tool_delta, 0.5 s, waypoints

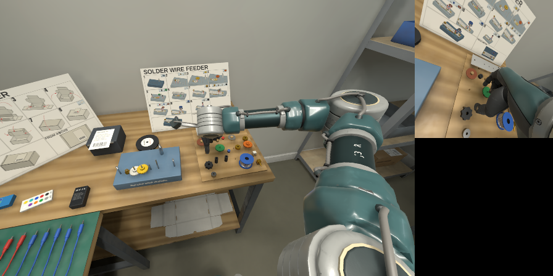R 3 463 439, 0 100 0, 11 0 99, 32, tips 15 14 124, 15 79 125, 7 43 74, -10 40 66, -21 39 59. Base. Head -31 44. Camera 553, 0 70 72, 100 0 0

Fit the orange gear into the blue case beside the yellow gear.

R329583537499500538501t500500500i500500500m500500500r500500500l501500500 B500500500 E500500
